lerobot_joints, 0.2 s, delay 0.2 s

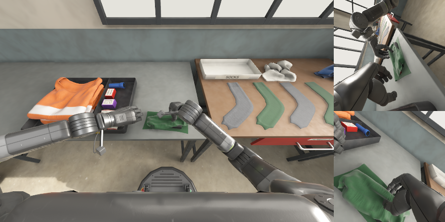R joints 30 18 -47 119 12 -91 47, 420 -28 36, 0 11 -99, 99 16 2, 22, tips 16 28 124, 21 65 125, 4 66 125, -12 60 122, -27 62 109. L joints 50 73 -74 136 36 -31 -9, 382 169 80, 58 0 -81, -17 98 -12, 35, tips 15 -22 124, 21 -72 125, 4 -72 125, -12 -72 122, -28 -74 109. Torso joints 281. Base. Head 0 52. Camera 89 2 561, 58 0 -82, 0 -100 0
{"right_j1.pos": 30.2, "right_j2.pos": 18.3, "right_j3.pos": -46.9, "right_j4.pos": 119.5, "right_j5.pos": 11.8, "right_j6.pos": -91.1, "right_j7.pos": 47.3, "right_grip.pos": 23, "right_thumb_x.pos": 15.6, "right_thumb_y.pos": 28.1, "right_thumb_z.pos": 123.6, "right_index_x.pos": 20.7, "right_index_y.pos": 65.1, "right_index_z.pos": 125.1, "right_middle_x.pos": 4.4, "right_middle_y.pos": 65.8, "right_middle_z.pos": 124.9, "right_ring_x.pos": -12.5, "right_ring_y.pos": 60.4, "right_ring_z.pos": 121.8, "right_little_x.pos": -27.4, "right_little_y.pos": 62.1, "right_little_z.pos": 109.5, "left_j1.pos": 50.3, "left_j2.pos": 73.1, "left_j3.pos": -73.6, "left_j4.pos": 136.3, "left_j5.pos": 35.6, "left_j6.pos": -31.4, "left_j7.pos": -9.4, "left_grip.pos": 36, "left_thumb_x.pos": 15.4, "left_thumb_y.pos": -21.8, "left_thumb_z.pos": 124.3, "left_index_x.pos": 21.1, "left_index_y.pos": -71.8, "left_index_z.pos": 125.4, "left_middle_x.pos": 3.7, "left_middle_y.pos": -71.9, "left_middle_z.pos": 125.1, "left_ring_x.pos": -12.3, "left_ring_y.pos": -71.6, "left_ring_z.pos": 121.5, "left_little_x.pos": -27.7, "left_little_y.pos": -74.2, "left_little_z.pos": 109.3, "t1.pos": 281.1, "forward.pos": 0.0, "left.pos": 0.0, "turn_left.pos": 0.0, "pan.pos": 0.1, "tilt.pos": 52.0}

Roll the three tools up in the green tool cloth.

{"right_j1.pos": 30.8, "right_j2.pos": 17.9, "right_j3.pos": -47.1, "right_j4.pos": 119.5, "right_j5.pos": 11.6, "right_j6.pos": -92.4, "right_j7.pos": 47.1, "right_grip.pos": 25, "right_thumb_x.pos": 15.3, "right_thumb_y.pos": 25.8, "right_thumb_z.pos": 124.1, "right_index_x.pos": 21.0, "right_index_y.pos": 64.6, "right_index_z.pos": 124.8, "right_middle_x.pos": 4.4, "right_middle_y.pos": 65.7, "right_middle_z.pos": 125.0, "right_ring_x.pos": -12.5, "right_ring_y.pos": 60.0, "right_ring_z.pos": 121.8, "right_little_x.pos": -27.3, "right_little_y.pos": 61.8, "right_little_z.pos": 109.5, "left_j1.pos": 50.3, "left_j2.pos": 73.1, "left_j3.pos": -73.6, "left_j4.pos": 136.3, "left_j5.pos": 35.6, "left_j6.pos": -31.4, "left_j7.pos": -9.4, "left_grip.pos": 36, "left_thumb_x.pos": 15.4, "left_thumb_y.pos": -22.0, "left_thumb_z.pos": 124.3, "left_index_x.pos": 21.3, "left_index_y.pos": -71.7, "left_index_z.pos": 125.1, "left_middle_x.pos": 3.7, "left_middle_y.pos": -71.9, "left_middle_z.pos": 125.1, "left_ring_x.pos": -12.7, "left_ring_y.pos": -71.5, "left_ring_z.pos": 121.8, "left_little_x.pos": -27.7, "left_little_y.pos": -74.3, "left_little_z.pos": 109.3, "t1.pos": 281.0, "forward.pos": -0.1, "left.pos": 0.0, "turn_left.pos": 0.0, "pan.pos": 0.1, "tilt.pos": 52.0}
